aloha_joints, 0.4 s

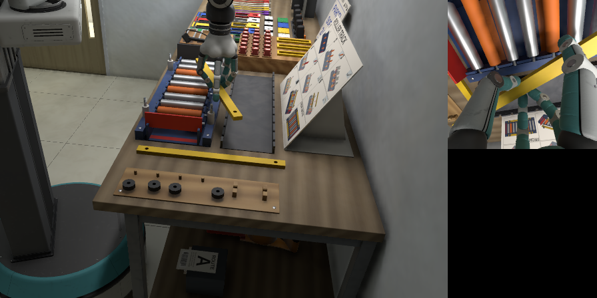R joints 24 34 108 0 38 -25, 526 -207 919, 0 -1 -100, 100 2 0, 21, tips 0 -19 146, 88 -28 145, 10 15 146, -10 15 146, -89 -29 145. Torso joints 728. Base. Camera 221 -1242 1425, 26 78 -56, 96 -27 6
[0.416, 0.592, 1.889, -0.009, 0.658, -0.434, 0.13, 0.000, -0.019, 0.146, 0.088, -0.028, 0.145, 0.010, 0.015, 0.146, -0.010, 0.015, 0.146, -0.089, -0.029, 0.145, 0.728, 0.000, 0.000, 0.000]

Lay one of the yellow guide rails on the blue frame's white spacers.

[0.264, 0.600, 1.887, -0.008, 0.653, 0.066, 0.04, 0.000, 0.003, 0.133, 0.089, -0.028, 0.145, 0.004, -0.002, 0.136, -0.004, -0.004, 0.135, -0.089, -0.029, 0.146, 0.728, 0.000, 0.000, 0.000]
